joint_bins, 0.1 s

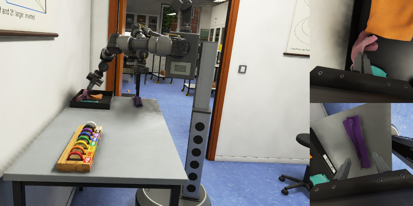R joints 105 13 -109 138 -69 -2 109, 343 -121 152, 0 1 -100, -98 -22 0, 61. L joints 90 -7 -118 61 -62 -16 85, 681 31 80, 49 12 -86, -84 -21 -50, 3. Torso joints 800. Base. Camera -24 1655 464, 13 -96 -25, -98 -16 9

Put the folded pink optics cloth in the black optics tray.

128 128 128 128 128 128 128 141 127 127 128 128 128 127 129 0 128 128 128 128
